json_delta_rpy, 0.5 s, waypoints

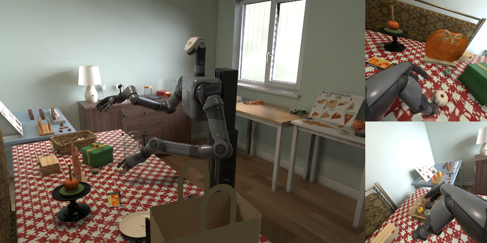R 634 -287 307, 69 43 -58, 53 -85 0, 84, tips 17 -4 124, 28 96 125, 6 97 124, -17 97 121. L 510 137 72, 33 -66 -68, -82 -55 13, 45, tips 17 -4 124, 27 -88 125, 6 -44 75, -13 -40 66. Base. Camera 552 1577 715, -24 -93 -27, -97 24 1

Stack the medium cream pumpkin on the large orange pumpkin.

{"right": {"position": {"x": -0.3, "y": 0.3, "z": 0.6}, "thumb": {"thumb_x": 0.1, "thumb_y": 0.7, "thumb_z": 0.0}, "index": {"index_x": -0.1, "index_y": -0.6, "index_z": -0.1}, "ring": {"ring_x": 0.2, "ring_y": 0.2, "ring_z": 0.0}}, "left": {"position": {"x": 5.9, "y": -13.0, "z": -4.1}, "rotation": {"roll": -0.1, "pitch": 0.2, "yaw": -1.0}, "thumb": {"thumb_x": 0.1, "thumb_y": -1.0, "thumb_z": 0.0}, "index": {"index_x": 0.2, "index_y": 0.9, "index_z": 0.0}, "middle": {"middle_x": 0.0, "middle_y": 0.0, "middle_z": 0.1}, "ring": {"ring_x": -0.1, "ring_y": 0.0, "ring_z": 0.1}}}
